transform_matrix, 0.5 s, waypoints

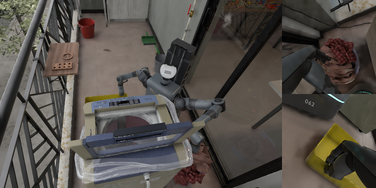R 41 -529 100, -8 -11 -99, 61 78 -13, 0, tips 17 38 123, 24 53 124, 6 54 125, -13 53 121. L 325 450 578, -28 -51 -81, -2 -84 54, 90, tips 17 8 123, 28 -97 126, 6 -101 125, -17 -101 121. Base. Camera 999 416 1770, -52 -36 -77, -65 76 9
right matrix: -0.787 0.612 -0.077 0.041 0.617 0.780 -0.108 -0.529 -0.006 -0.132 -0.991 0.100; gripper: 0.000; thumb: 0.017 0.038 0.123; index: 0.024 0.053 0.124; middle: 0.006 0.054 0.125; ring: -0.013 0.053 0.121
left matrix: 0.960 -0.019 -0.278 0.325 -0.165 -0.844 -0.510 0.450 -0.225 0.536 -0.814 0.578; gripper: 0.090; thumb: 0.017 0.008 0.123; index: 0.028 -0.097 0.126; middle: 0.006 -0.101 0.125; ring: -0.017 -0.101 0.121
base: 0.000 0.000 0.000

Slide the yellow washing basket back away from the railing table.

right matrix: -0.786 0.614 -0.078 0.007 0.619 0.778 -0.108 -0.523 -0.006 -0.133 -0.991 0.099; thumb: 0.019 0.053 0.117; index: 0.023 0.047 0.121; middle: 0.006 0.049 0.123; ring: -0.013 0.050 0.120
left thumb: 0.017 0.008 0.124; index: 0.029 -0.101 0.125; ring: -0.018 -0.101 0.121
